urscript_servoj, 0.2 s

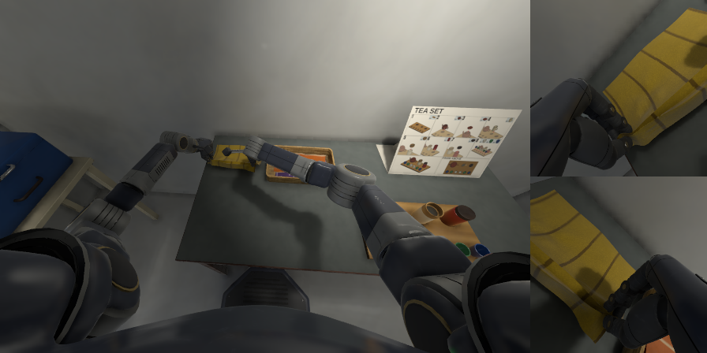R joints -7 61 -78 48 28 -56 60, 611 85 61, 0 0 -100, 99 13 0, 1, tips 16 29 124, 24 45 124, 7 45 125, -10 43 56, -22 42 51. L joints 48 54 -75 62 54 -48 -3, 623 288 61, 0 0 -100, -97 24 0, 0, tips 15 -33 124, 22 -47 125, 5 -45 124, -10 -43 56, -22 -42 51. Torso joints 605. Base. Head 3 56. Camera 103 4 695, 56 3 -83, 5 -100 0
servoj([-0.1262, 1.0621, -1.3572, 0.8308, 0.4894, -0.9800, 1.0471]) # right
rq_move(253) # right
set_thumb([0.016, 0.029, 0.124]) # right
set_index([0.024, 0.045, 0.124]) # right
set_middle([0.007, 0.045, 0.125]) # right
set_ring([-0.010, 0.043, 0.056]) # right
set_little([-0.022, 0.042, 0.051]) # right
servoj([0.8441, 0.9379, -1.3150, 1.0875, 0.9372, -0.8332, -0.0608]) # left
rq_move(255) # left
set_thumb([0.015, -0.033, 0.124]) # left
set_index([0.022, -0.047, 0.125]) # left
set_middle([0.005, -0.045, 0.124]) # left
set_ring([-0.010, -0.043, 0.056]) # left
set_little([-0.022, -0.042, 0.051]) # left
set_torso([0.605])
set_base([0.000, 0.000, 0.0000])
set_head([0.0501, 0.9763])

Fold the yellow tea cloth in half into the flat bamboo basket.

servoj([-0.1177, 1.0848, -1.3414, 0.8511, 0.5058, -1.0102, 1.0250]) # right
rq_move(255) # right
set_thumb([0.017, 0.050, 0.118]) # right
set_index([0.020, 0.037, 0.120]) # right
set_middle([0.005, 0.037, 0.120]) # right
set_ring([-0.011, 0.042, 0.056]) # right
servoj([0.8387, 0.9678, -1.3062, 1.1036, 0.9478, -0.8643, -0.0443]) # left
set_thumb([0.017, -0.053, 0.117]) # left
set_index([0.020, -0.038, 0.121]) # left
set_middle([0.005, -0.037, 0.119]) # left
